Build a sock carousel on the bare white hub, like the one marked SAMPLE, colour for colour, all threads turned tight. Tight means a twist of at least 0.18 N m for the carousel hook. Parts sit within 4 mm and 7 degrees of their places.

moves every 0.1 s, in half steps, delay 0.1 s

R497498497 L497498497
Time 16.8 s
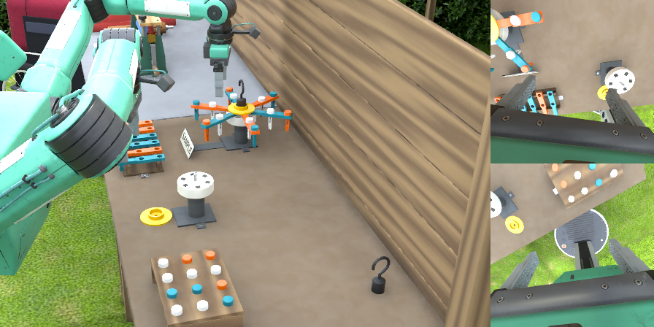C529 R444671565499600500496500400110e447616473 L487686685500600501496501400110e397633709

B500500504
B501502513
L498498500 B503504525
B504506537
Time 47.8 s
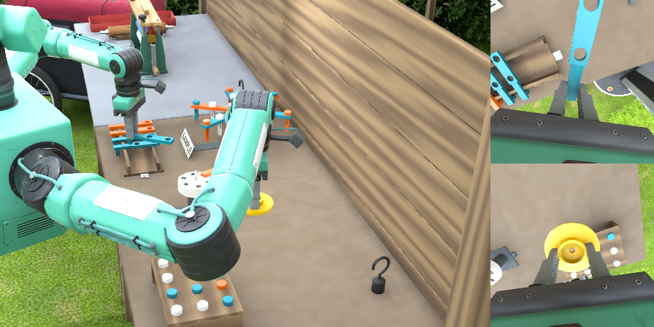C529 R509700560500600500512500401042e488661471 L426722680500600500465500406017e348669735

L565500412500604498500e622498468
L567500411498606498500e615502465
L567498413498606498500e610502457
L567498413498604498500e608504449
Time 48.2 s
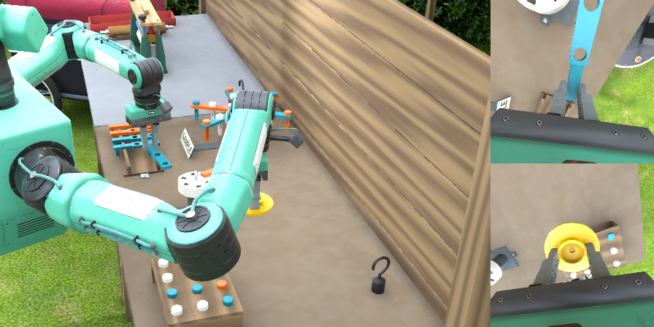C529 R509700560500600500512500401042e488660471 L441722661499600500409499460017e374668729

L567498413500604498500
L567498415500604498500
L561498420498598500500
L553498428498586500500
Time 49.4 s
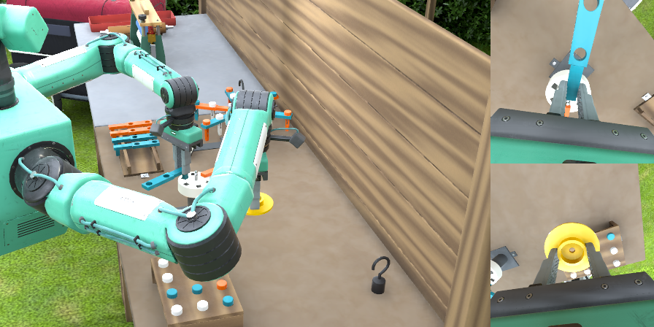C529 R509700560500600500512500401042e488660471 L464722633499600500427500568017e409670707

hold
hold
L496500501
hold
L496498501
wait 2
L500504502
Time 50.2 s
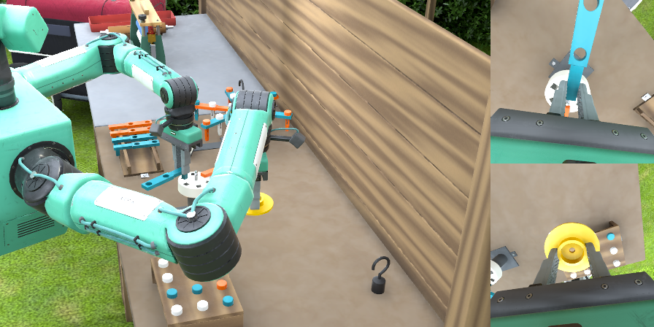C529 R509700560500600500512500401042e488660471 L464722633499600500427500568017e409670707

L502512502500500498500
L500522502
L500530502
L498532502
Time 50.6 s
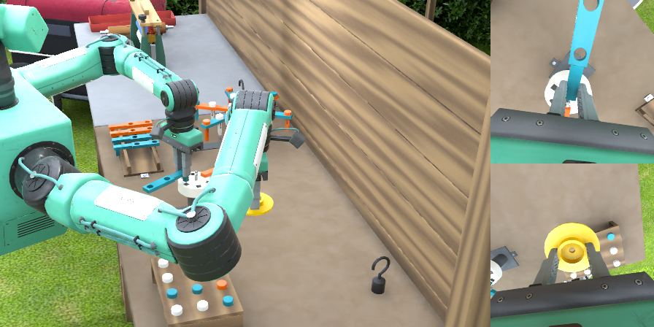C529 R509700560500600500512500401042e488660471 L465725633500600500427500568017e409671707

L496530499
L494524499
L494516499
hold
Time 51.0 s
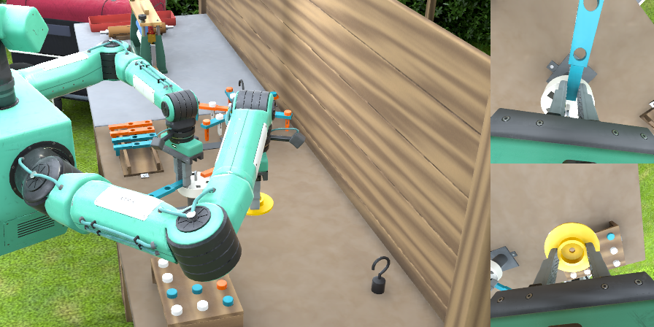C529 R509700560500600500512500401042e488660471 L465732633500600500427500568017e409675707

L496500499
hold
hold
L498500500500500500511
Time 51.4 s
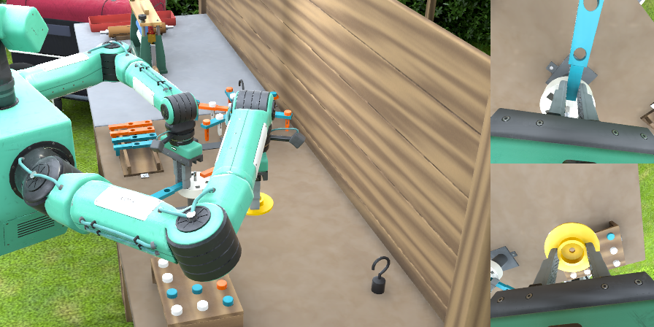C529 R509700560500600500512500401042e488660471 L464733633500600500427500568017e409676707

hold
hold
L496498501
hold
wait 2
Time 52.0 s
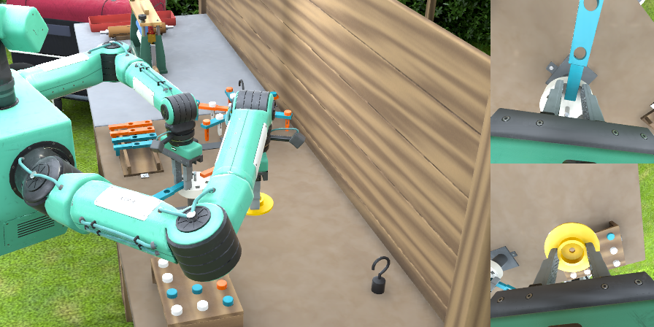C529 R509700560500600500512500401042e488660471 L464733633500600500427500568028e409676707

L498482502
L498470502500500500506
L495474503500498500500
L492484508500492500500
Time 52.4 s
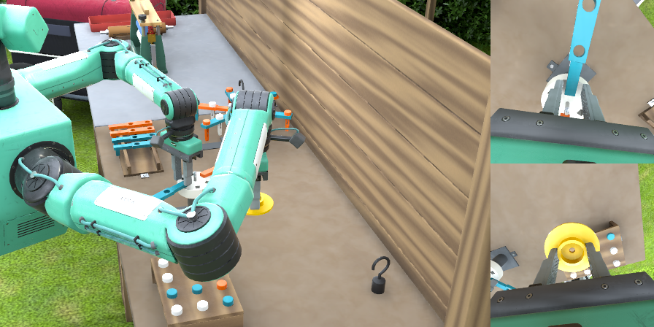C529 R509700560500600500512500401042e488660471 L464730633500600500427500568034e409675707

L476492534500470500500
L457498562500448500500e444492549
L439500589500426500500
L429498605500410500500
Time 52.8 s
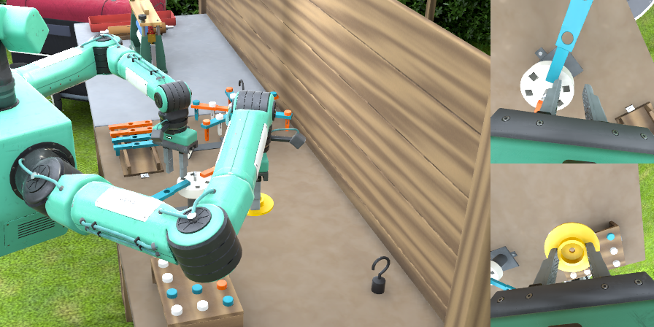C529 R509700560500600501512501401042e488660471 L458728643500600500411500545034e402673713

L425498612500404500500
L423498612500404500500
L426498610502404500500e373496553
L426498610502404502500e371496543
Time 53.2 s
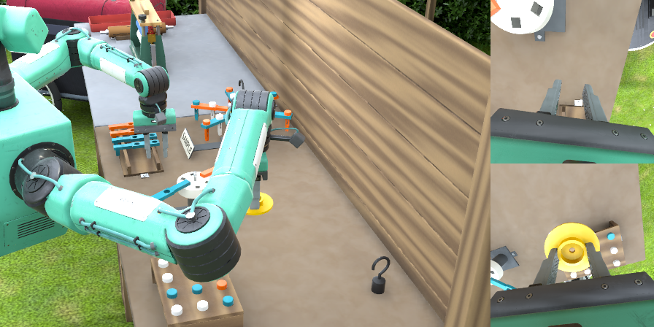C529 R509700560500600500512501401042e488661471 L442728667501600500403501475034e377674728

L426500610500404502500e372500530
L426500610500404500500e366504523
L425498612500402500500e373502510
L424500610500404502500e379506501
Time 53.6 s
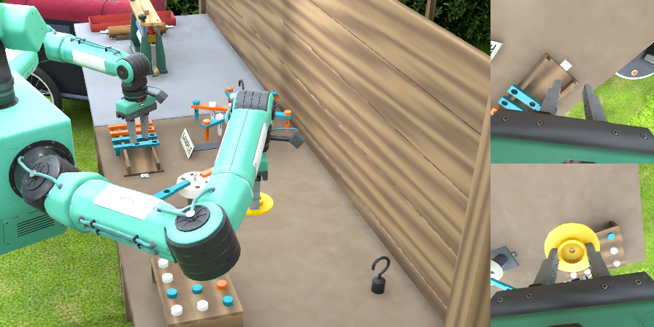C529 R509700560500600500512500401042e488660470 L425728690500600500444500417034e348673735

L426504610500404502500e384510494
L429514605500408500500e396508487
L444542586502426500500
L460570561502448500500
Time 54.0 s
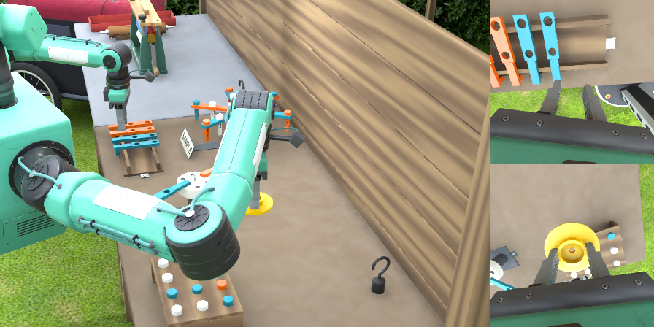C529 R509700560500600500512500401042e488660470 L409731714500600500511500401034e321674734

L478586532500472500500
L493586511500490500500
L498562500
L499536496
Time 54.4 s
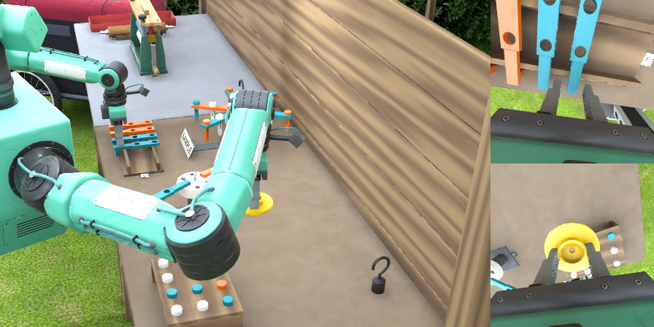C529 R509700561500600500512500401042e488660471 L405749720499600500529500404034e315680732

L498514498
hold
hold
R498498500
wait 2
L500498498
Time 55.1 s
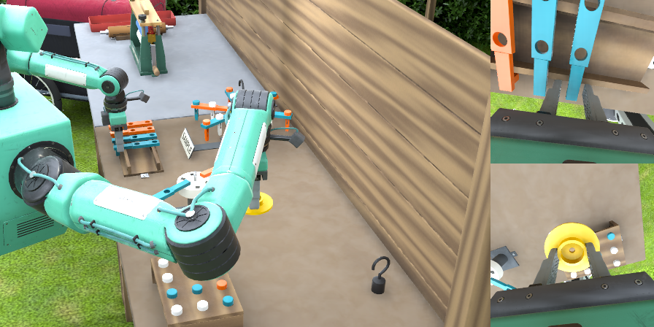C529 R509700561500600500512500401042e488660471 L405752720500600500529500404034e315681732

L501498496
hold
hold
hold
L500498500500500500466
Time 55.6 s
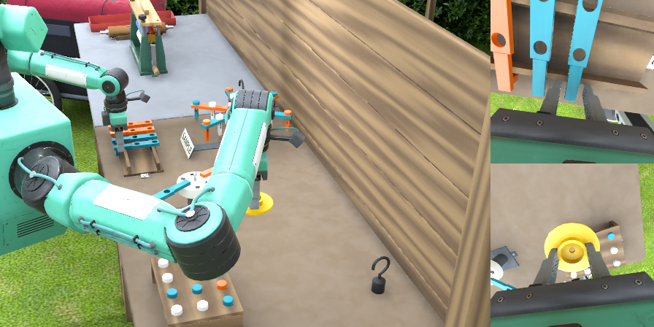C529 R509700561500600500512500401042e488660471 L406752719500600500529500404034e315681732

hold
hold
hold
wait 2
L498484500
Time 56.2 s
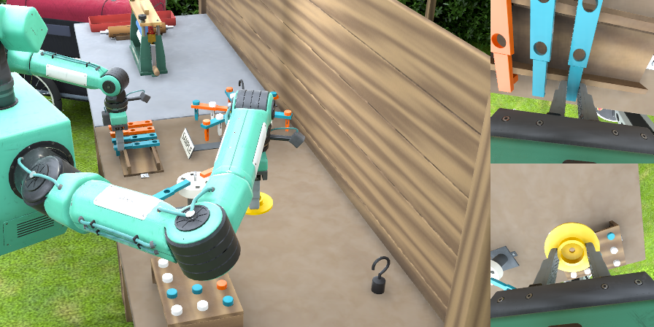C529 R509700561500600500512500401042e488660471 L406752719499600500529500404017e316681733

L498464500
L498434498500498500500
L502410492500496500500e503474503
L518396473500484500500e528466504
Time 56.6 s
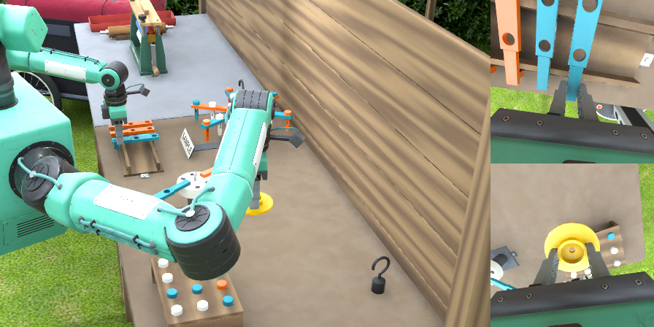C529 R509700561500600500512500401042e488660471 L406745719500600500530500404017e315680732

L540400452500470500500
L562426428500454500500
L578452411500442500500
L583478404500438500500
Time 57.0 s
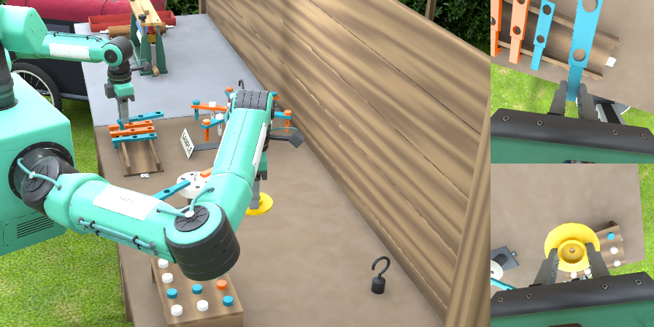C529 R509700560500600500512500401042e488661471 L414725710500600500549500413017e325673734

L583492404498438500500e626484498
L581500404498438500500e628486488
L579500403500438498500e626484479
L581500404500436498500
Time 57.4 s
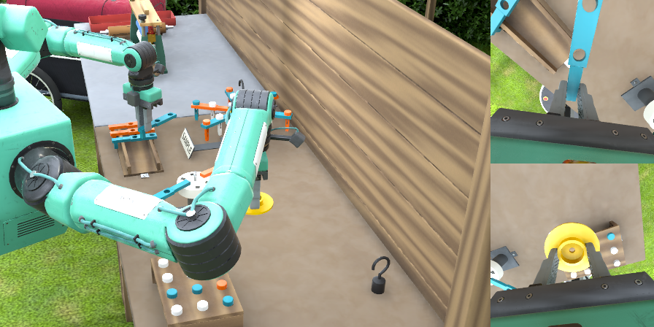C529 R509700561500600500512500401042e488660471 L433722689499600500583501444017e353669734

L583496404498436498500
L581498406498438498500
L581498406498438498500e615490444
L576498411498440498500e604490442
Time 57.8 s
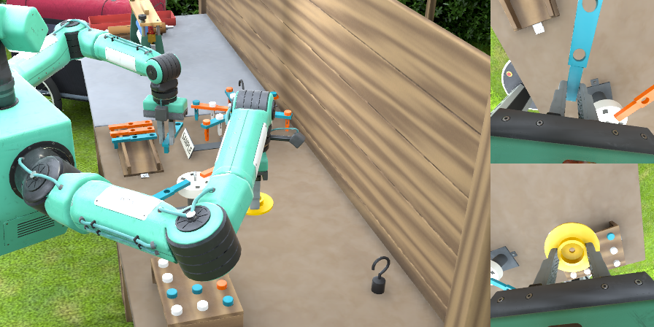C529 R509700560500600500512500401042e488660471 L452722669499600501599501488017e380667726

L567498421500446498500e589492442
L545500447500464500500e561496456
L523498472500480500500
L506498491
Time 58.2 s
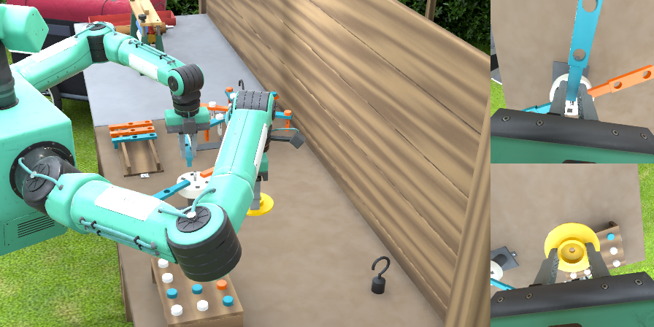C529 R509700560500600500512500401042e488660471 L467722652499600501597501526017e399665714

L500498500498498498500
hold
hold
hold
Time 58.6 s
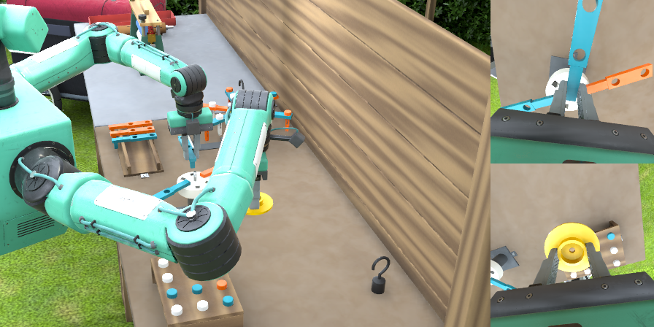C529 R509700560500600500512500401042e488660471 L469722651500600500596500529017e400665714

hold
L496500501
hold
L495498503
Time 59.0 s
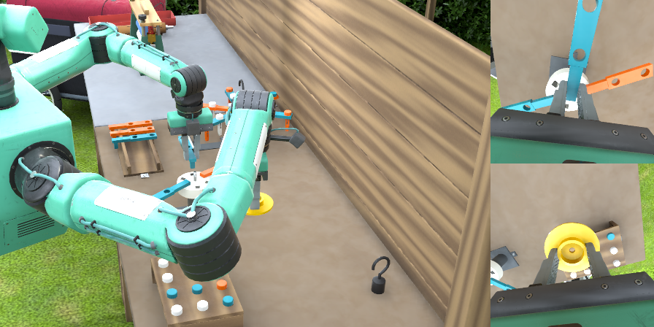C529 R509700560500600500512500401042e488660471 L469722651500600500596500529017e400665714

hold
hold
hold
L498506500
L498514502500502500500
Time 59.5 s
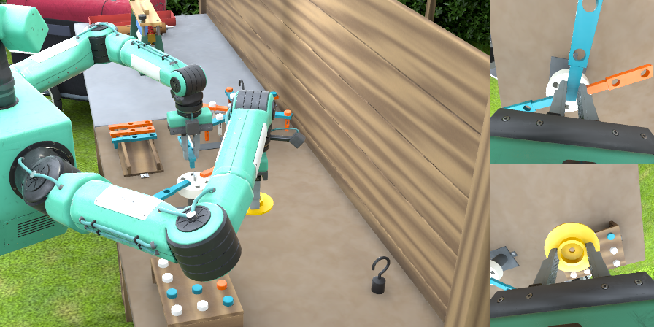C529 R509700560500600500512500401042e488660471 L468722651500600500596500529017e400665714

L498524502
L498528502
L498532500
L496532499
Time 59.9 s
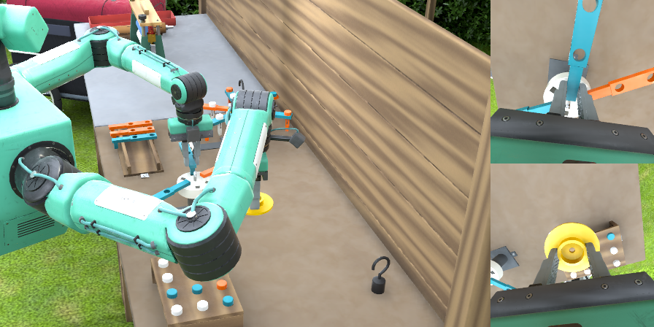C529 R509700560500600500512500401042e488660471 L468728651500600500596500528017e400668714

L496526501
L498516502
L498508500
hold
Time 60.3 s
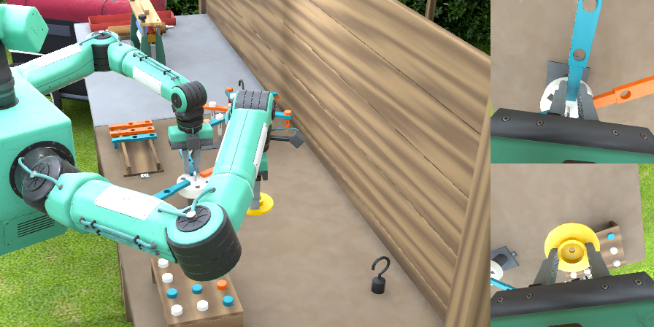C529 R509700560500600500512500401042e488660471 L468733651500600500596500528017e401671714

hold
L498500502500500500511
hold
hold
L496498499
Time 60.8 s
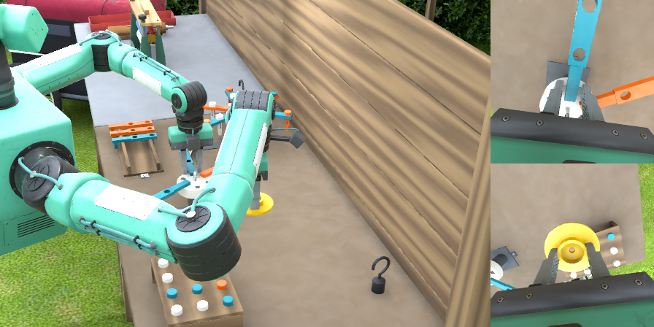C529 R509700560500600500512500401042e488660471 L468733651500600500596500528028e401671714

L496498499
hold
hold
L498484502
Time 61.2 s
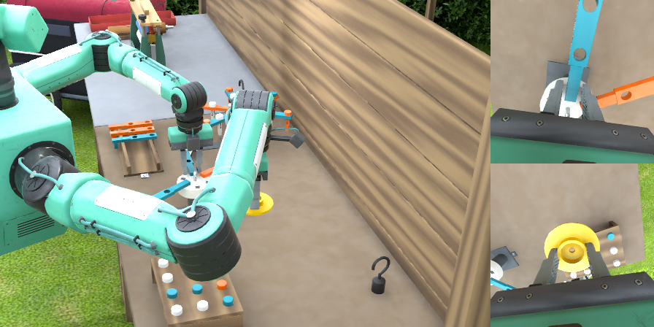C529 R509700560500600500512500401042e488660471 L468733651500600500596500528028e401671714

L498470502500500500506
L495474503500502500500
L490486508500504500500
L475492529500514500500
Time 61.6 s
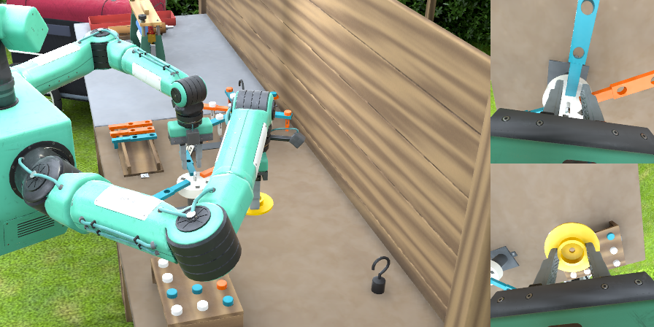C529 R509700560500600500512500401042e488660471 L468729652500600500596500527028e400669714

L457496556500526500500e449496536
L438498582500538500500e418500553
L424498598500548500500e399502557
L419500605500550500500e390506553
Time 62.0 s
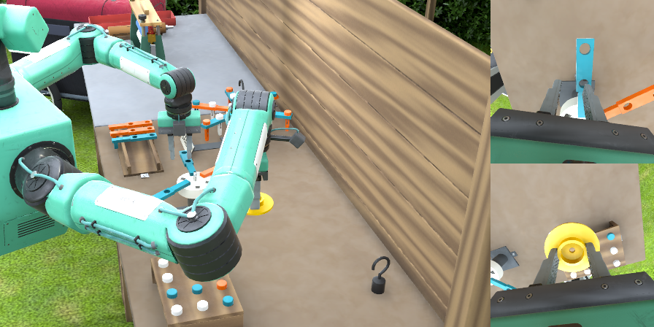C529 R509700560500600501512501401042e488660471 L458728665500600500600500505034e389669722

L421500605500550500500e383506547
L421498605502552500500
L421498605502552500500
L421498603500552500500
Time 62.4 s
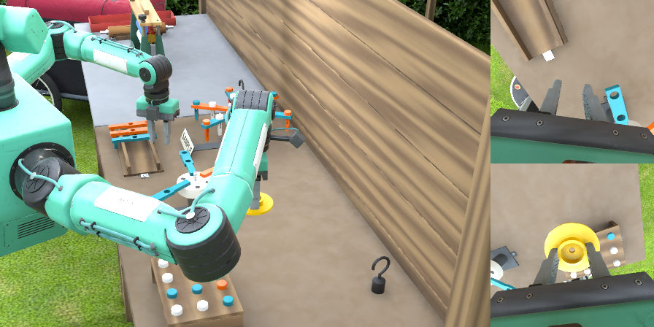C529 R509700560500600500512501401042e488661471 L440729688500600500594500467034e363670732

L421500603500552500500e384504513
L421500605502552500500
L421498605502550500500
L421498603502550500500
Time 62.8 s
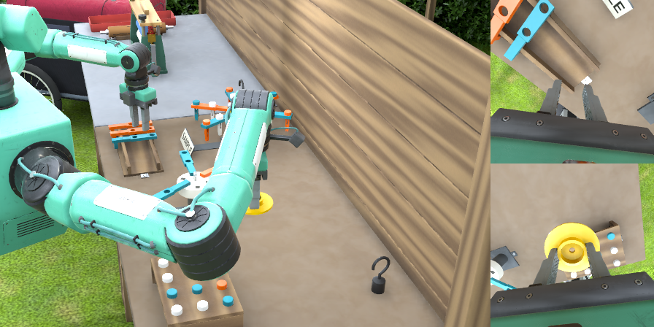C529 R509700560500600500512500401042e488660471 L423729711501600500575500434034e337672735

L421500603502552500500
L423512604502552500500
L426526598502548500500e432508483
L441550579502538500500e450508487
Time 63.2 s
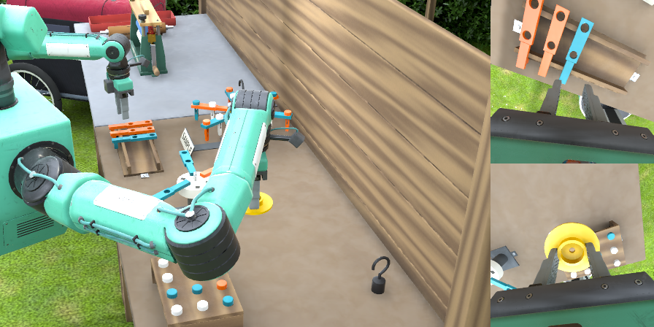C529 R509700560500600500512500401042e488660471 L406731733501600500545500411034e315675732

L459572554500528500500
L480582526500516500500
L492576508
L500554500
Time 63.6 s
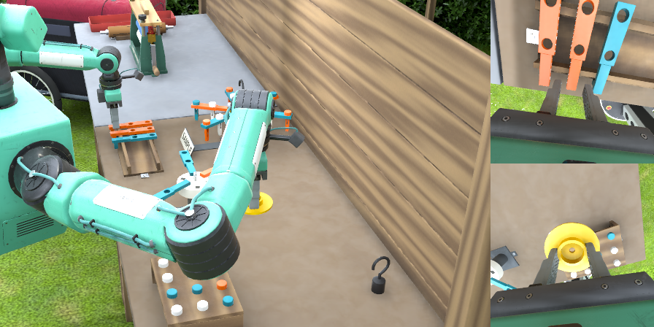C529 R509700561500600500512500401042e488660471 L398746743500600499529499404034e307678730

L500528498
L499510496
hold
hold
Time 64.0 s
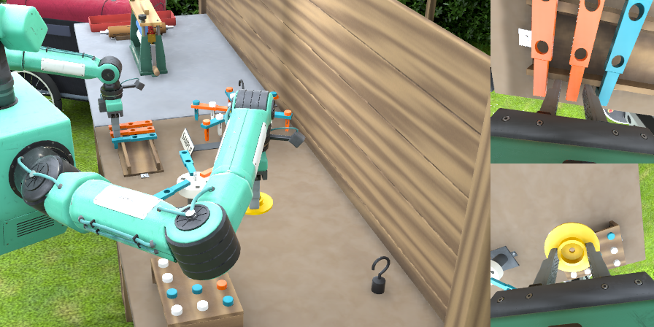C529 R509700561500600500512500401042e488660471 L398752743500600500529500404034e308680730

hold
hold
hold
L500498498
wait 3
L498498498500500500466
hold
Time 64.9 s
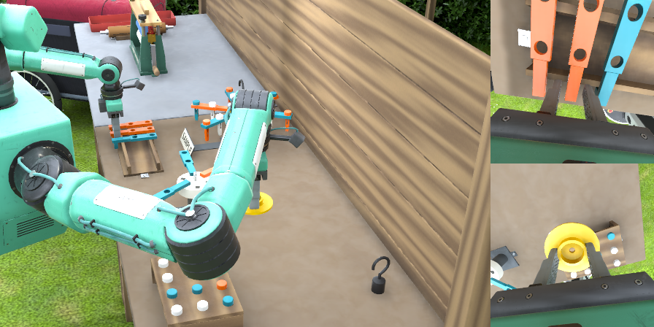C529 R509700561500600500512500401042e488660471 L398752743500600500529500404034e308680730

hold
hold
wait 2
L498482500
L498462500
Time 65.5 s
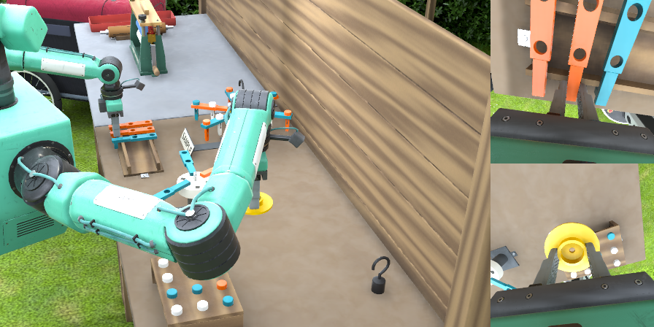C529 R509700561500600500512500401042e488660471 L398752743500600500529500404017e308680730

L499430496500502500500
L500404490500504500500
Re502498502 L508394463502512500500e508474502
L517398432502522502500e519472506
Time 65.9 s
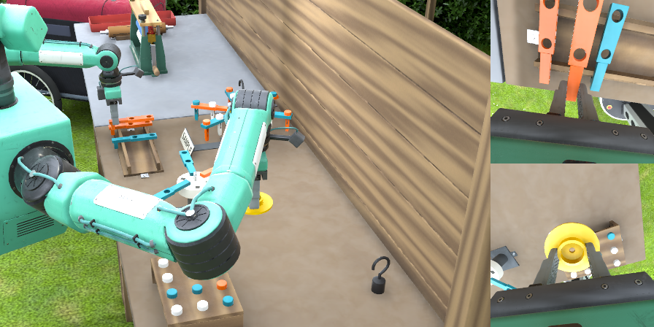C529 R509700561500600500512500401042e488660471 L398739742501600500528500404017e306677730

L530426402500532502500e539476511
L539458384500540502500
L544482377500544500500
L546494377498544500500
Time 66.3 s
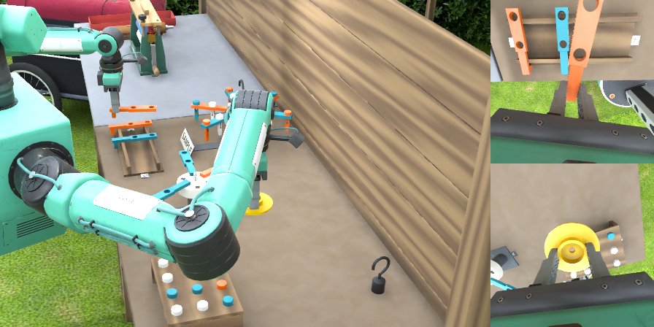C529 R509700560500600500512500401042e488660471 L405723723500600501506501400017e313672732

L550500378498542500500
L554500379498542500500e608488510
L556500381498544500500e616482504
L560500382500544500500
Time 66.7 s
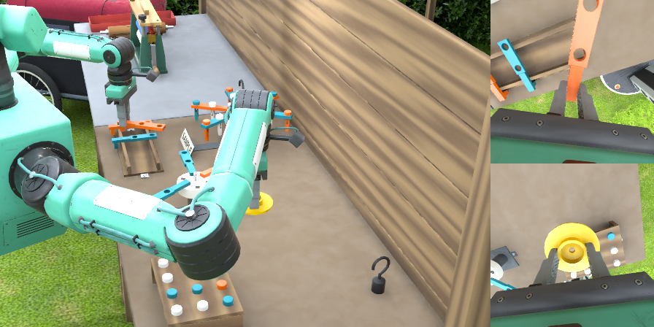C529 R509700561500600500512500401042e488660471 L417722697500600501474500404017e333670735

L563500385500542500500
L567498388498542500500
L568498390498542498500e633496467
L571498393498542498500e634492453
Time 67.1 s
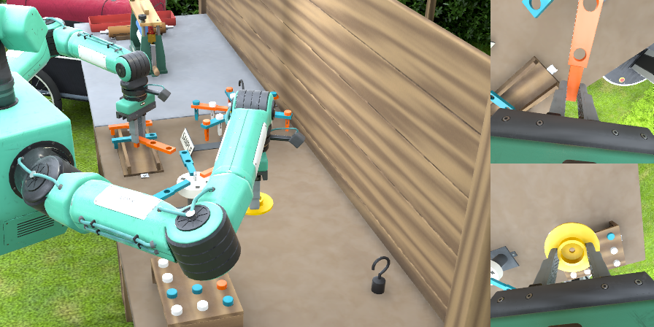C529 R509700560500600500512500401042e488660471 L432722672499600501444500417017e362668732

L577498396498542500500e630494443
L582498400498544500500e623498436
L587498407500544498500
L591498414500542498500
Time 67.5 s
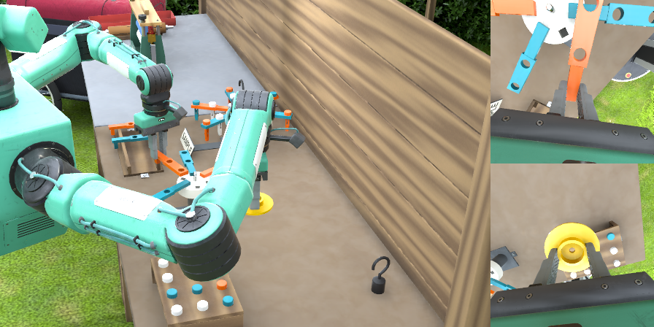C529 R509700560500600500512500401042e488660471 L449722650499600500420499440017e391666721

L593498425498540498500
L589498440498536498500
L564498463498524498500
L535498483498512498500e525500473
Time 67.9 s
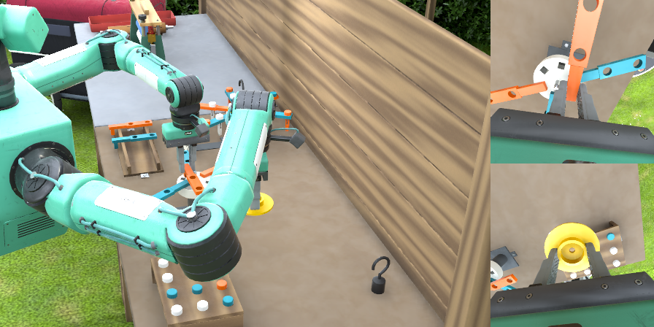C529 R509700560500600500512500401042e488660471 L470722633499600500406499466017e411668704

L513498499498506498500e509496490
hold
hold
hold
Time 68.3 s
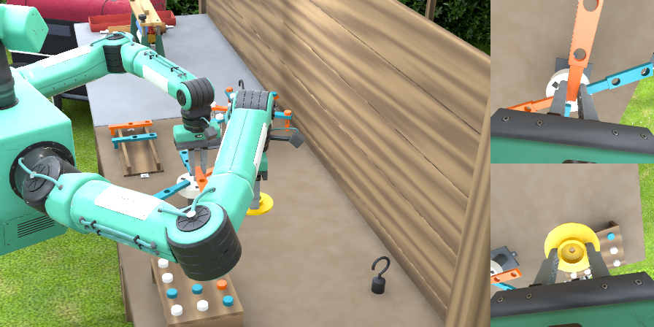C529 R509700560500600500512500401042e488660471 L475722631500600500404500472017e414667701

hold
hold
hold
L495498503
hold
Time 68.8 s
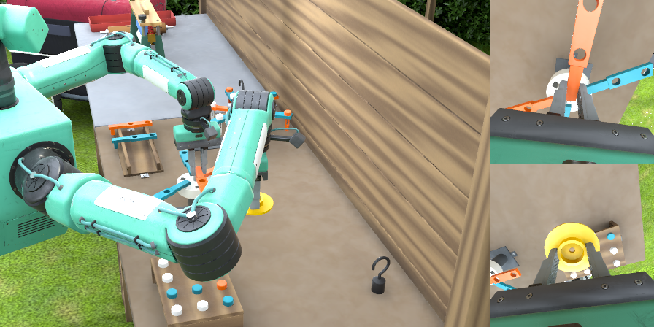C529 R509700560500600500512500401042e488660471 L475722631500600500404500472017e414667701

hold
hold
L498506500
L498514498500498500500
L497522497
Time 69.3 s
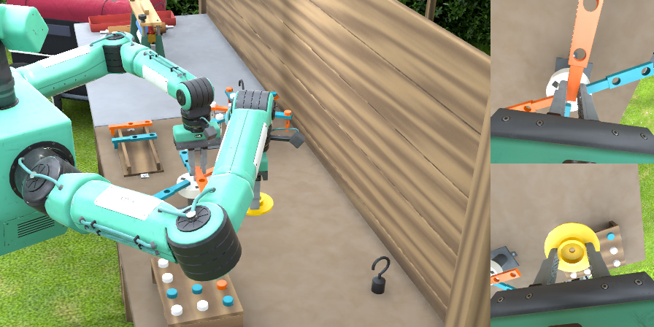C529 R509700560500600500512500401042e488660471 L475723631500600500404500472017e414668701

L496528499
L498532502
L498532502
L498526500
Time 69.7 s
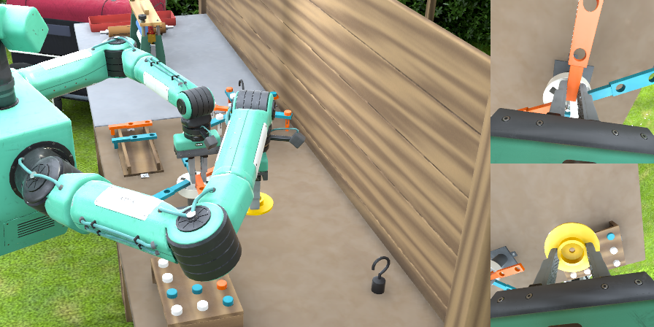C529 R509700560500600500512500401042e488660471 L475729631500600500404500471017e414671701

L496516499
L496508501
hold
hold
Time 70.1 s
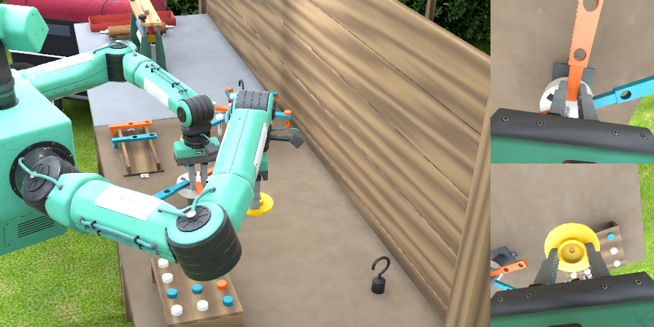C529 R509700560500600500512500401042e488660471 L474733631500600500404500471017e415674701

hold
L498498500500500500511
hold
hold
hold
